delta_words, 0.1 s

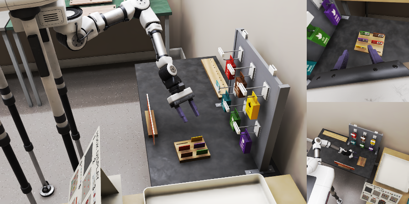R 123 924 1051, 43 66 -62, -82 -1 -58, 58. Base. Camera 1769, -3 62 78, 100 5 0

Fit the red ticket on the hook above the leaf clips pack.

R left 17 down 17 near 18 cw 10 tipright 1
